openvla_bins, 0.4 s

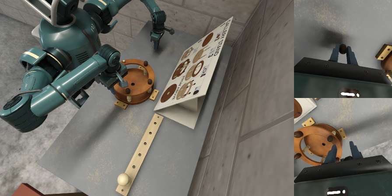R -137 -45 736, -3 49 87, -65 65 -39, 40. L 64 -345 1070, -3 49 87, -44 77 -45, 23. Base. Camera 820, 2 -49 -87

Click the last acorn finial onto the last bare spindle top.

128 128 128 128 128 128 94 131 161 64 128 128 128 0 128 128 128
